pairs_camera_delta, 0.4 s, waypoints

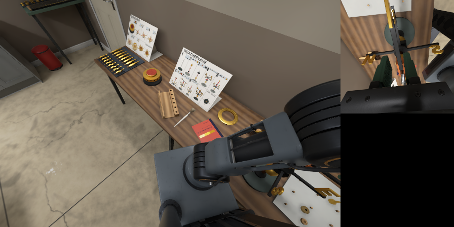R 553 193 381, 0 53 85, -73 58 -37, 26. Base. Camera 786, 0 -54 -84

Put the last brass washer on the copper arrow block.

position x=+5 y=-10 z=-27 rotation rx=+0.0 ry=-0.1 rz=+0.0 | base forward=+0 left=+0 turn_left=+0.0
